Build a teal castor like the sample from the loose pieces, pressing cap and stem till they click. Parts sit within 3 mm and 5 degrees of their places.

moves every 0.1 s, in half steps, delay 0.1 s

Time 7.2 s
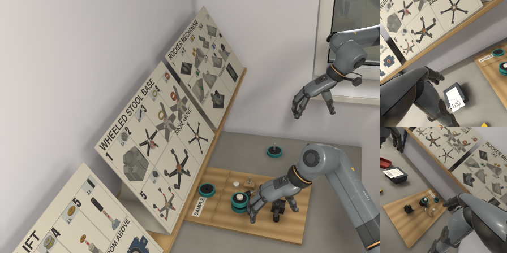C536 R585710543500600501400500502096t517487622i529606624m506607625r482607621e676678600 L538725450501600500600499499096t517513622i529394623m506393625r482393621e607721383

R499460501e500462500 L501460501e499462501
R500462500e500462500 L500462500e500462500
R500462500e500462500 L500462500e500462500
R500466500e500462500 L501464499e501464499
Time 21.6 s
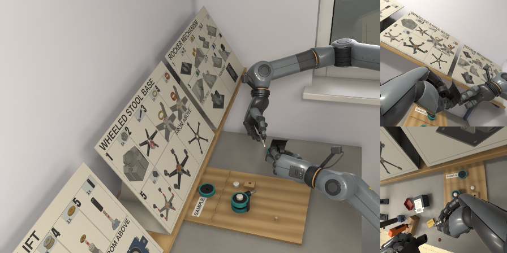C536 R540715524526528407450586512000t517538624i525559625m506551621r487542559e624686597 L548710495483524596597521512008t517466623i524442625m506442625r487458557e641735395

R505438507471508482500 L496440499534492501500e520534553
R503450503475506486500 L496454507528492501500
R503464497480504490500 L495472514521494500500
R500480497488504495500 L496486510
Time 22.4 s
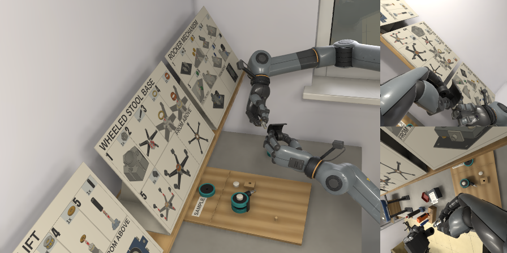C536 R540702524522506403461592496000t517538624i525559625m506551621r487542559e625688598 L546698497478501598596518522008t517466623i524442625m506442624r486457557e645742408

hold
L501500501
hold
L501500501
hold
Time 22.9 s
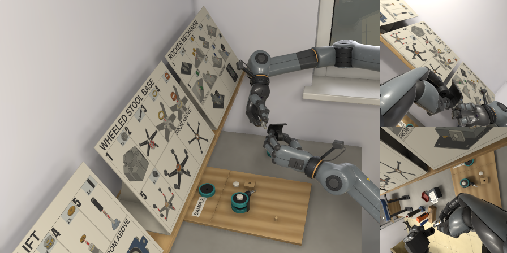C536 R540702524522506403461592496000t517538624i525559625m506551621r487542559e625688598 L547698497478501598596518522008t517466623i524442625m506442624r486457557e645742408

L501500501
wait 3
R515498487494506497500
R526494475490510496500
R520494481493506499500
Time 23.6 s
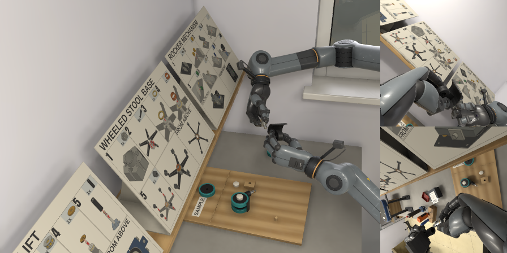C536 R542702522519503402462592495000t517538624i525559625m506551621r487542559e628689599 L547698497478501598596518522008t517466623i524442625m506442624r486457557e645742408

R508498494497502500500
hold
hold
hold
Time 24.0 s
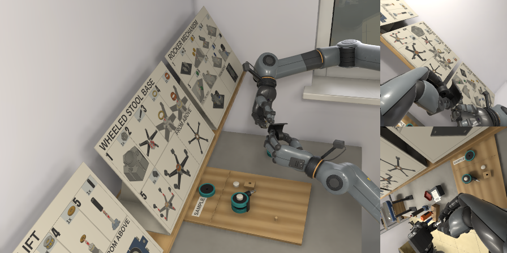C536 R543702520518501402462592494000t517538624i525559625m506551621r487542559e629689600 L547698497478501598596518522008t517466623i524442625m506442624r486457557e645742409

R501498499
hold
R501498499
hold
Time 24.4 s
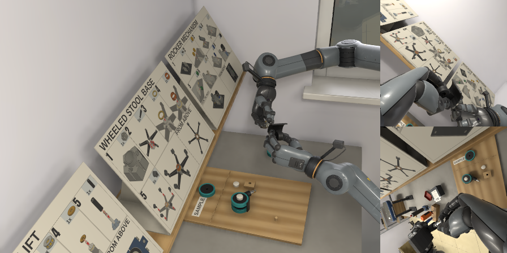C536 R543701520518500402462592494000t517538624i525559625m506551621r487542559e628689600 L547698497478501598596518522008t517466623i524442625m506442624r486457557e645742409

hold
R501502499
R503506497
R504508496500498500500
R503506494
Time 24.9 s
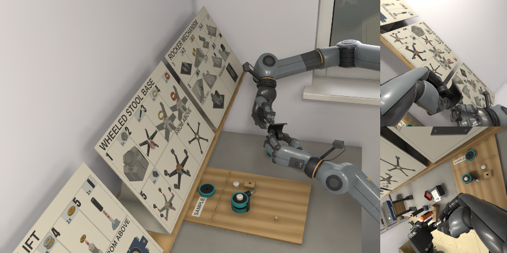C536 R544702519518501402462592494000t517538624i525559625m506551621r487542559e629689600 L547698497478501598596518522008t517466623i524442625m506442624r486457557e645742409

R502506491
R504506490
R504502490
R502498489
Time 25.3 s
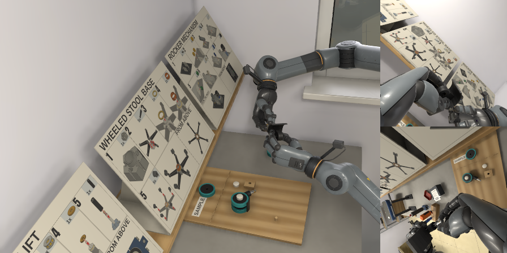C536 R544703518518500402462592493000t517538624i525559625m506551621r487542559e628690600 L547698497478501598596518522008t517466623i524442625m506442624r486457557e645742409

R502498489
R501498490
hold
R501498499
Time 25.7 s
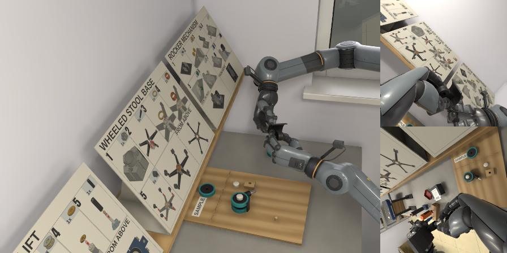C536 R544703515519501402462592493000t517538624i525559625m506551621r487542559e628690599 L547698497478501598596518522008t517466623i524442625m506442624r486457557e645742409

hold
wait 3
R500500500
Lt505470487i498518492
R500500500
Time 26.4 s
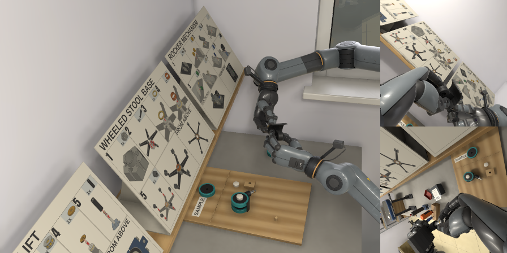C536 R545703515519501402462592493000t517538624i525559625m506551621r487542559e628690599 L547698497478501598596518522008t517466623i524442625m506442624r486457557e645742409

hold
R500500500
hold
R501500496
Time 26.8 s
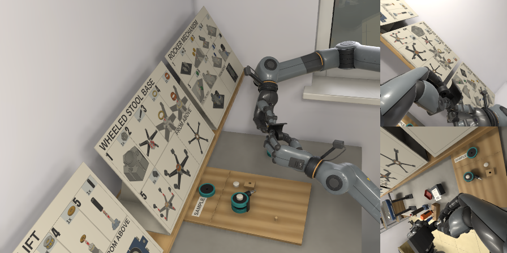C536 R544703516519501402462592493000t517538624i525559625m506551621r487542559e628690599 L547698497478501598596518522008t518466623i524442625m506443624r486457557e645742409

R504498487
R503498481
R505498480
R506498478
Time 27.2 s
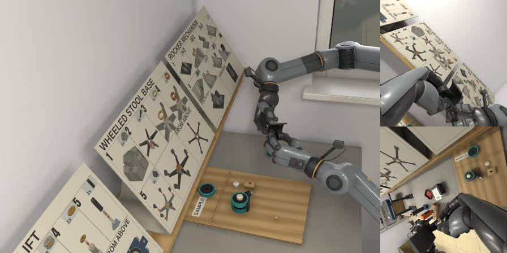C536 R545703513518501402462592494000t517539624i525559625m506551621r487542559e627690599 L547698497478501597596518522007t518466623i524442625m506443624r486457557e645742408

R507496474
R506496473e494494497
R506496476
R506496481
